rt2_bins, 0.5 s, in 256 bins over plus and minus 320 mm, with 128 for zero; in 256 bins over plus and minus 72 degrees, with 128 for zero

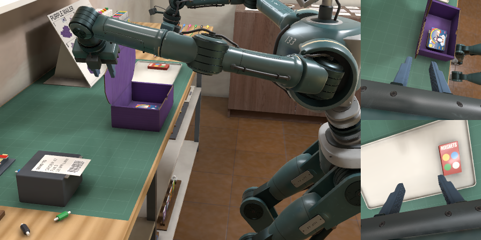R 580 -407 108, 26 -1 -96, -4 -100 0, 66. L 624 199 206, -1 -61 -79, -100 -1 2, 35. Base. Camera 235 1382 615, 13 -90 -41, -99 -16 3

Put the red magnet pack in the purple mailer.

0 132 98 127 128 128 127 101 128 128 128 128 128 128 174 128 128 128
